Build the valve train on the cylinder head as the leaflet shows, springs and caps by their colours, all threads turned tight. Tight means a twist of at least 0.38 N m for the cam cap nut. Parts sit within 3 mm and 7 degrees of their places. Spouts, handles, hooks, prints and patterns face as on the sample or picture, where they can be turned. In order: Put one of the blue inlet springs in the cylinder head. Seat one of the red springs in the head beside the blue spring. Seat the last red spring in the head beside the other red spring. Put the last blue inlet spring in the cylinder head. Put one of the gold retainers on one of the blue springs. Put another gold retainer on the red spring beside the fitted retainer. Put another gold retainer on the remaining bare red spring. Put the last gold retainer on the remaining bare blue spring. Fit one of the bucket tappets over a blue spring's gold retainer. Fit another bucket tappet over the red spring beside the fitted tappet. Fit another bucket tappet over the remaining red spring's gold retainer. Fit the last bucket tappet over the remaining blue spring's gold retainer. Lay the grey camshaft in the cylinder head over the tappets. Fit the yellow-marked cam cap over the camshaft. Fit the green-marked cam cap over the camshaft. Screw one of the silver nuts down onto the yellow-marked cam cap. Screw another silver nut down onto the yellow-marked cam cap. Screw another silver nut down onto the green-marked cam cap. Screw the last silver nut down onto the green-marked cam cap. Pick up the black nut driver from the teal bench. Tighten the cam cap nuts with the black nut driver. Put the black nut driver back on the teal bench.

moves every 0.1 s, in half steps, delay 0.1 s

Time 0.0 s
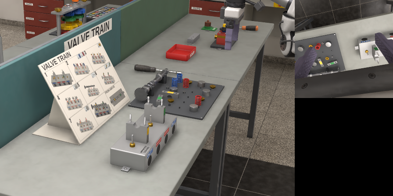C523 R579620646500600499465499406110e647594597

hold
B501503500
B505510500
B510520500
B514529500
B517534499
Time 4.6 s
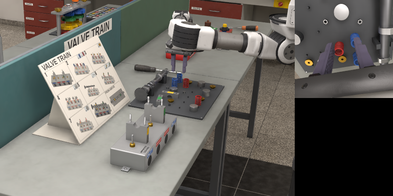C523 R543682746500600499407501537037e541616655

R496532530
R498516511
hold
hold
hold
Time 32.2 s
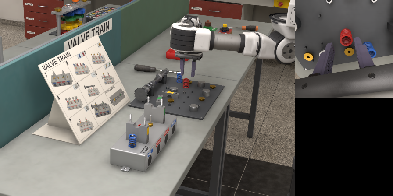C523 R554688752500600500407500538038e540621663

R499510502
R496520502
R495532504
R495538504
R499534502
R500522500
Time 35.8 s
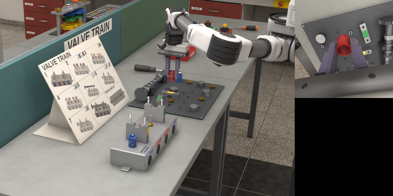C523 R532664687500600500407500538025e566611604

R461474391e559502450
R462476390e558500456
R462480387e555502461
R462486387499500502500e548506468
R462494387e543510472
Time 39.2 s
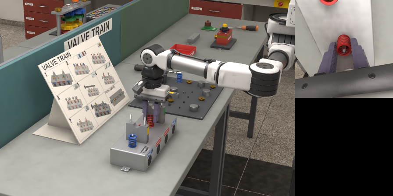C523 R512684626500600500407500538035e592628584

hold
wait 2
R500488500
R500470500
R500442500
R501422506e496456502
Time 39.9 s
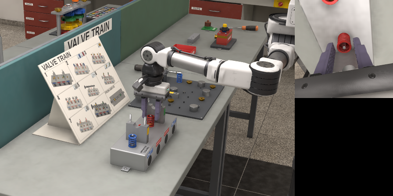C523 R512679626500600500407500538035e592627584

R506412520e491450506
R510416541e486454510
R516438569e477466514
R523462592500500500503e470474519
R527486606e463484522
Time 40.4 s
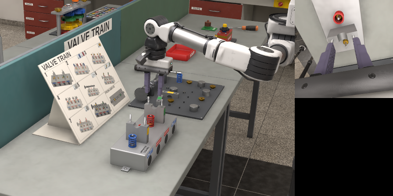C523 R515660637500600500407500538035e589616586

R529500609e457488528
R531510610501500498500e451496531
R529514609e447498536
R528518611e445500539
R529520609e441500546
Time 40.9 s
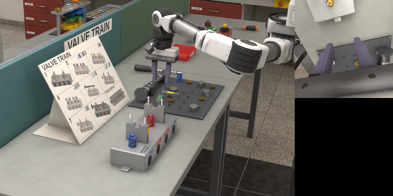C523 R522661665500600500407500538038e578614593

R529522609e440500552
R527524608e438500558
R528526607e438502565
R528526607e440504571
R528526607e440506578
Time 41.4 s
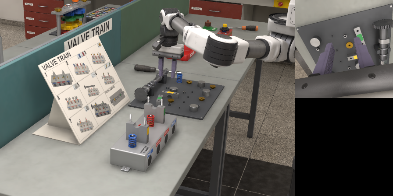C523 R529667694500600500407500538038e562613608

R527526608501500498500e443506585
R527528608e445508589
R528528607e452508593
R528528607
R528530607
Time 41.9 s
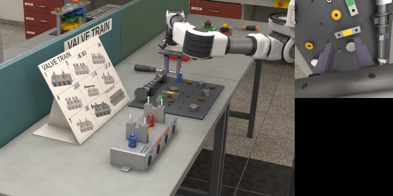C523 R537675724500600500407500538038e546616635

R527530606e468514602
R527530606500500500500e475512605
R528530607e482514606
R527530606e489516606
R525528597
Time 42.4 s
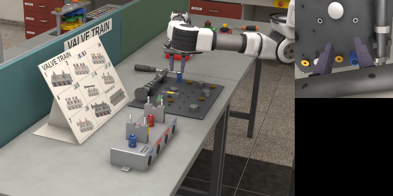C523 R543682750500600500407500538038e540619657

R522526586
R517518564
R511512540
R504504517
R501502506
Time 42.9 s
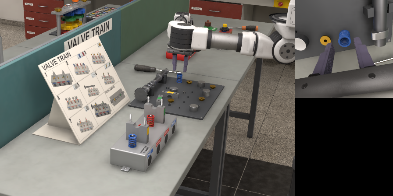C523 R547687767500600500407500537038e541623677

hold
hold
R500508500
R500518500e499502502
R500532500
R500538500
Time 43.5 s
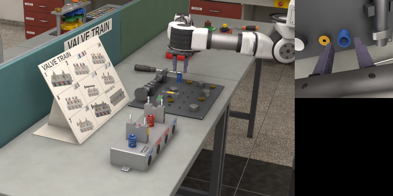C523 R547689767500600500407500537038e541624677

R502534501
R502524501
R500510500
hold
hold
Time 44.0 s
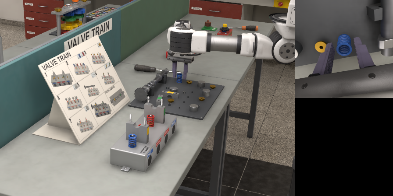C523 R547696767500600500407500537038e541627678

R500500500500500500462
hold
hold
hold
hold
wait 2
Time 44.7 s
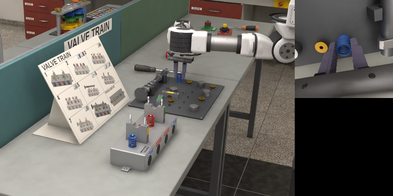C523 R547696767500600500407500537025e541627678

hold
R500488500
R499478494
R493470472
R487470445e496476446
R480468417e497472418
R477470401e502476402
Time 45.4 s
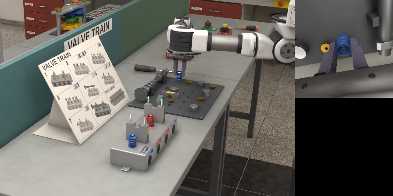C523 R546690760500600500407500538025e540623667

R475472393e508482392
R476474391e515484392
R476476391e521486390
R473478392e528486393
R473478392e535488397
